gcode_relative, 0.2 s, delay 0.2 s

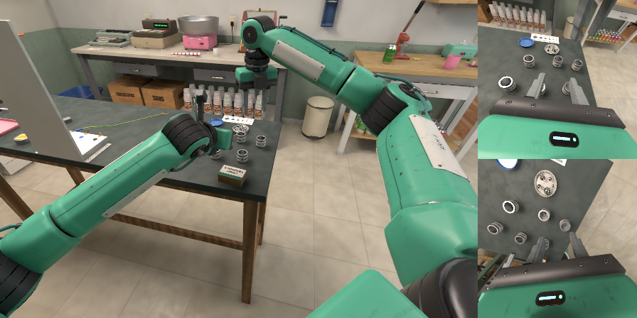R 665 -422 960, 0 0 -100, -24 -97 0, 50. L 624 -292 921, 54 -68 -50, -78 -62 1, 50. Camera 130 -47 1267, 68 -40 -62, -51 -86 0

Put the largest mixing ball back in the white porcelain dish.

M2
